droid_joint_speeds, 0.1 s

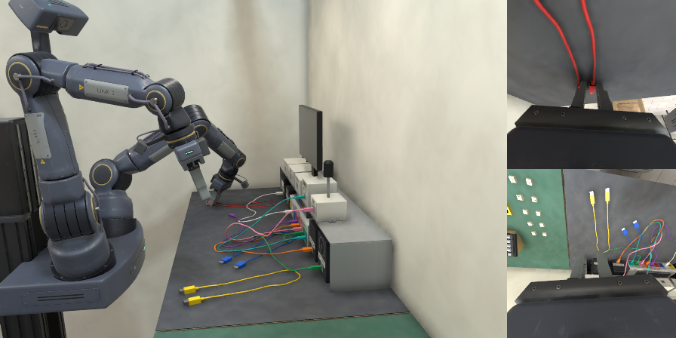R joints -104 17 -122 103 5 64 -34, 397 -308 273, 30 6 -95, -21 98 0, 20. L joints -13 62 -70 85 15 64 112, 390 468 17, -44 23 -87, -45 -89 -1, 19. Torso joints 455. Base. Camera 448 -1214 521, 7 97 -22, 100 -8 -4

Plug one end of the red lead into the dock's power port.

[0.00, 0.00, 0.00, 0.00, 0.00, 0.00, 0.00, 0.82, 0.00, 0.00, 0.00, 0.00, 0.00, 0.00, 0.00, 1.00, 0.000, 0.000, 0.000, 0.00]
